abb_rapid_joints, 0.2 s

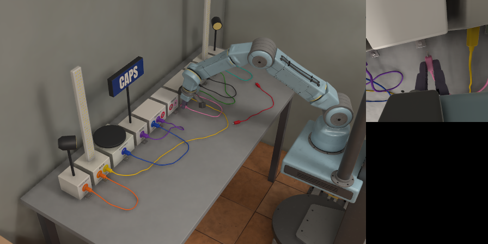R joints -25 50 -14 80 0 44 -2, 688 179 51, 25 1 -97, 0 -100 -1, 11. Torso joints 464. Base. Camera -159 1543 1286, 41 -65 -64, -84 -54 1
MoveAbsJ [-25.0,49.8,-13.8,80.1,-0.4,43.7,-2.2], vmax, fine, tool0;
g_MoveTo 11.5;
Set_torso [464.5];
Set_base [0.0,0.0,0.0];

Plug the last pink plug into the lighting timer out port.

MoveAbsJ [-24.1,51.2,-13.6,77.4,-0.7,44.9,-3.0], vmax, fine, tool0;
g_MoveTo 0.0;
